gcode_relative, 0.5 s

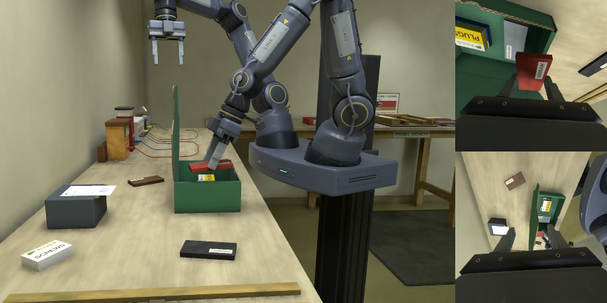R 464 -177 401, 3 20 -98, -98 18 1, 66. L 445 96 136, 41 -11 -91, 22 98 -2, 54. Base. Camera 823 922 351, -45 -87 -20, -89 46 1

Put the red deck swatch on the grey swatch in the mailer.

T1 G91 G1 X0.4 Y-1.0 Z-0.1
T2 G91 G1 X-4.0 Y-49.9 Z-5.7 A0.4 B-3.5 C-7.6 S46.3
